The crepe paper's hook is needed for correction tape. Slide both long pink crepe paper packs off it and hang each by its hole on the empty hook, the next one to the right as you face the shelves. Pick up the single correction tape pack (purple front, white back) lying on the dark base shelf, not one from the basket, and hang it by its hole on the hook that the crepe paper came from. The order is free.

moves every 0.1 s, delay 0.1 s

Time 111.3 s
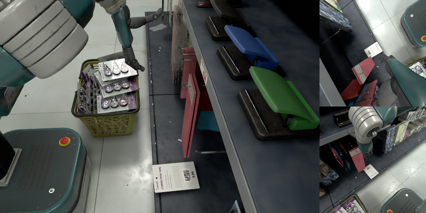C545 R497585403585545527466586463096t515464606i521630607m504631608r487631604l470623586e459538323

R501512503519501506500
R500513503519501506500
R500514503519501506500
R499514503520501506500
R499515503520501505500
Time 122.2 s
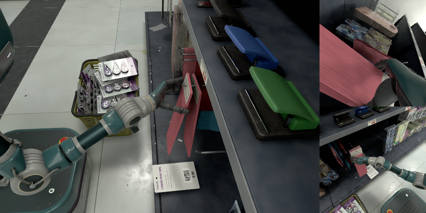C545 R524642405599516503498497600096t517489623i521606622m504604624r487604620l470604602e411646334

hold
R499499500e501495498
Re501497499
hold
R500499501
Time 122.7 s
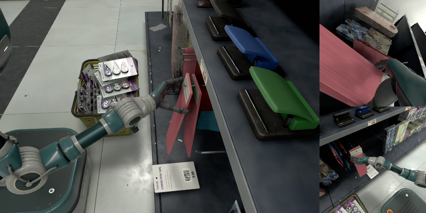C545 R524642404599516503498497600096t517489623i521606622m504604624r487604620l470604602e411642333

hold
hold
R497498500500500502500
R495498500500500503500
R494498500500500504500
R495499500500500504500
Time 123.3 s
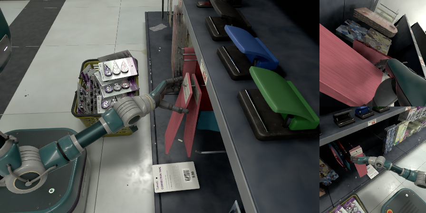C545 R524641404598518503498497600096t517489623i521606622m504604624r487604620l470605602e410642334

R495498500500500504500
R494498500499500504500
R492496500499500504500
R491495501500500504500
R491494500500500504500
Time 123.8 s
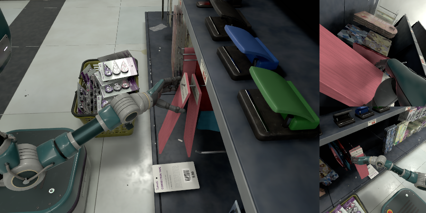C545 R521641404597525503498498600096t517489623i521606623m504604624r487604620l470605602e408643336

R491493500500500504500
R488492499499500503500
R486490497499500503500
R483491487
R483493474
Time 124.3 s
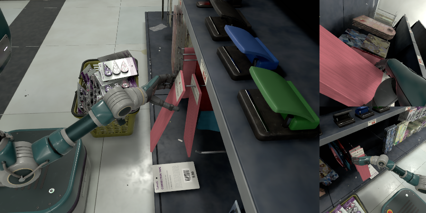C545 R515637403595531503498498600096t518489623i521606623m504604624r487604620l470605602e404643338

R486496459500500501500e487501462
R491497449e491498450
R497499444e495494445
R502499443e498490444
R505500443e499485444
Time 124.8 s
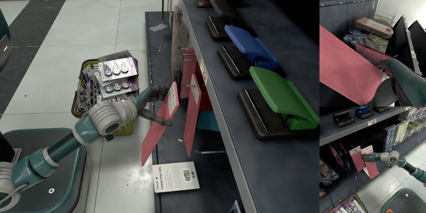C545 R509635382594533503497498600096t518489623i521606623m504604624r487604620l470605602e398643318

R505500443e498480444
R505500444e498475444
R506499445e499471446
R509499449e502470452
R511500456e504471461
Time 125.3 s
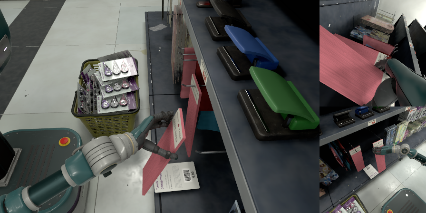C545 R512635352594533503497498600096t517489623i521606623m504604624r487604620l470605602e397632289

R511500468e505478473
R508499479
R504499490
hold
hold
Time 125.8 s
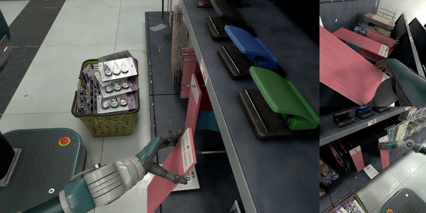C545 R517635337594533503498498600096t517489623i521606623m504604624r487604620l470605602e399622276

hold
R500500500
R501501499499499502500
R501502499498498503500
R501502499498498503500
R502502499498498503500
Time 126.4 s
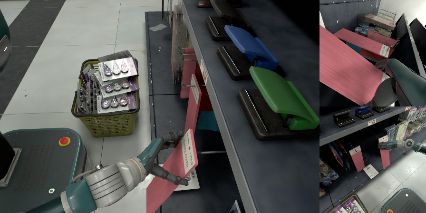C545 R517636336594535504496499600096t517489623i521606623m504604624r487604620l470605602e400621276

R502502499498498503500
R503503499498498503500
R504503500
R505503501
R505504501
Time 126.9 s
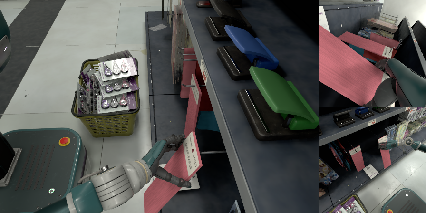C545 R519638336592539505493502600096t517489623i521606623m504604624r487604620l470605602e404620275

R506504501500500499500
R506503501
R505503501500500498500
R504502501500500497500
R503502501500500497500
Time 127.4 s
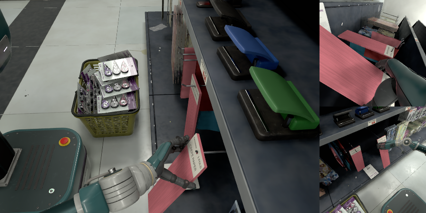C545 R522640336592538506493502600096t517489623i521606623m504604624r487604620l470605602e406621277

R503502501500500497500
R503502501500500497500
R503501501500500497500
R504501501500500497500
R505501501500500496500
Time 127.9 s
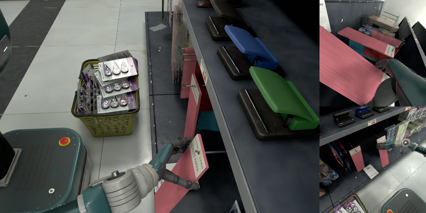C545 R524641336594533506493502600096t517489623i521606623m504604624r487604620l470605602e406623279

R506500501500500496500
R506500501500500497500
R508500501500500497500
R510500501500500497500
R512499501500500497500
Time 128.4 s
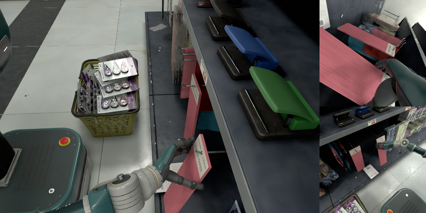C545 R528642336596527506493502600096t517489623i521606622m504604624r487604620l470605602e407625283

R513499501500500497500
R513500502500500497500
R512500501500500497500t499508502
R508499501
hold
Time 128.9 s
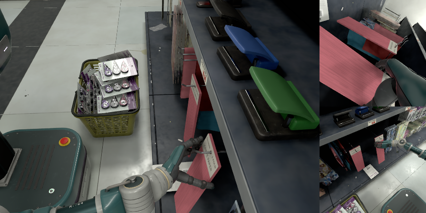C545 R534642337597522506493502600096t517489623i521606622m504604624r487604620l470605602e412628288

R500499501
hold
hold
Rt500503501i500498501m500499500r500499500l500501500
Rt500499500i500499500m500499500r500499500
Ri500501499m500501500r500501500
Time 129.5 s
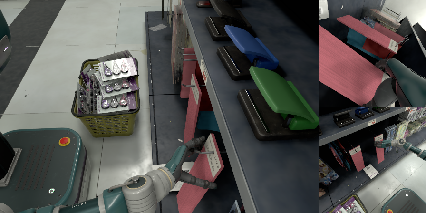C545 R535642337597522506493502600096t517488623i521606623m504604624r487604620l470606601e412628289

Rt500499499i500502499m500502500r500502500l500502499
Rt500499499i500503498m500503500r500503500l500503498
Rt499497498i500503498m500503500r500503500l500503498
Rt499493496i500508495m500509497r500509497l501505496
Rt498494497i500508496m500511495r501510495l502504497
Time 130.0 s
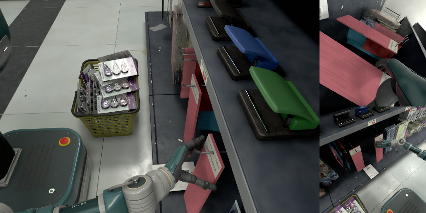C545 R535642337597522506493502600096t517485621i521609620m504607624r487608620l470608600e412628289

Rt499495498i500506498m500508496r501508496l501504497
Rt501498499i500501501r501503498
Rt501498499l500502498
Rt500499499
R495500501t498499499
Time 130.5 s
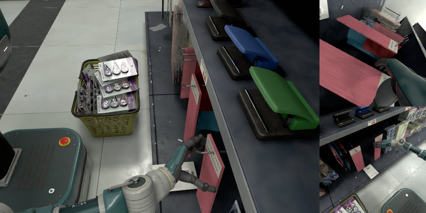C545 R535642337597522506493502600096t517479618i521616618m504616619r488617616l472612597e412628289

R487499500t498500500
R475499499
R465499498
R461499507500500499500
R465497523500500497500
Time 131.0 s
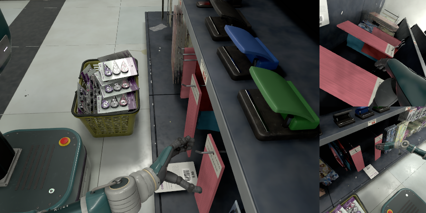C545 R524642336597522506493503600096t515478618i521615619m504616619r488617616l472611598e404627284

R474495539501499496500e484508508
R485494549501499495500e494516522
R491493554501500495500
R493492557501500494500
R493493557501500494500
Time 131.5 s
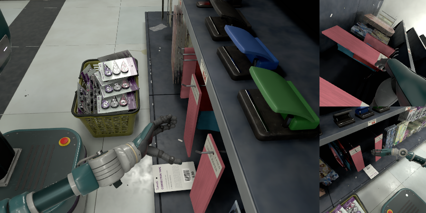C545 R514639358599514506493502600096t515478618i521615619m504616619r488617616l472611598e397633291

R493493556501500494500
R494493555501500495500
R494493556501499495500
R494494554501499495500e500507542
R494494548501500495500
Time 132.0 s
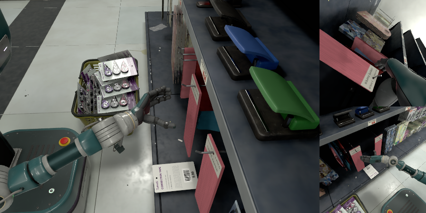C545 R511635387600504507493500600096t515478618i521615619m504616619r488617616l472611598e394643319

R495495539501500496500
R496496528500499497500
R498498516
R498499507500500499500
hold
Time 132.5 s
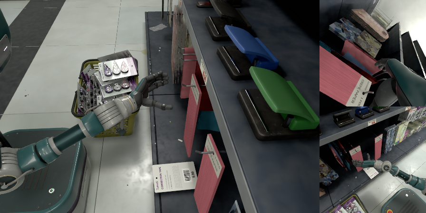C545 R510633403600499507493500600096t515478618i521615619m504616619r488617616l472611598e394644334

hold
R500500500
hold
R501501500r500499501l500502498
R506504500500499500500i500499500m500499501l499503498
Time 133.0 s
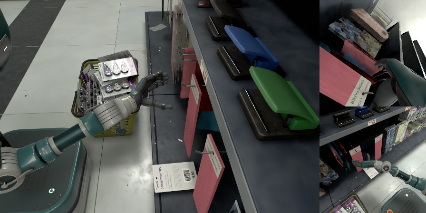C545 R510633403600498507493500600096t515478618i521615619m504616619r488617616l472611598e394644334

R513509500500498500500
R521514500500497500500l499503498
R526518500500497500500
R527516499500497500500
R526512499l500499500
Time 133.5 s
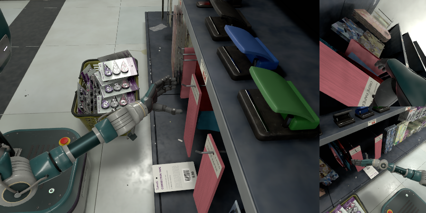C545 R519640403599498511489499599096t515478618i521614619m504615620r488616617l471613596e407642325

R523507500
R520503502
R518501502499499500500
R517500502l501499501
R515500502e522488498
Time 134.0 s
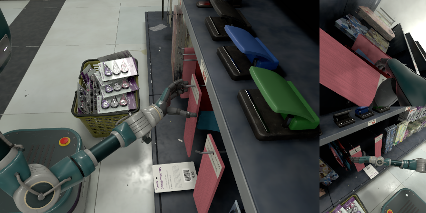C545 R531643403599498512488500599096t515478618i521614619m504615620r488616617l472612596e426634316

R512500502
R507499502l500501500
hold
R499500501
hold
Rt499501501i500498501m500498501r499498501l497501499
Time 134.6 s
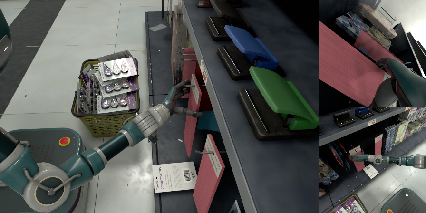C545 R535643404599499513487500599096t515479618i521614619m504615620r488616617l472612596e433630315

Rt500505502i501497501m500496501r499496502
Rt500507503m500496501r499496502
Rt501504502i500498501m500496501r500496502l497501499
Rt501503502i500498501m500496501r500496501l498501499
Rm500496501r500496501l498501499
Ri500498501m500496501r500496501l499501499
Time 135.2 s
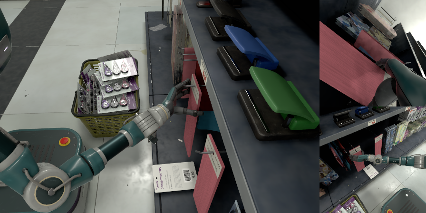C545 R535643404599499513487500599096t515484621i522611620m504610622r487610619l469610599e434630315

Rt500501501i500498501m500496501r500496501l499501499
Rt500502501r500496501l500501499
Ri500498501m500497501r500496501l500501499
Rt500503501i500498501m500497501r500496501l500501499
Rt501505501m500497501r500496501
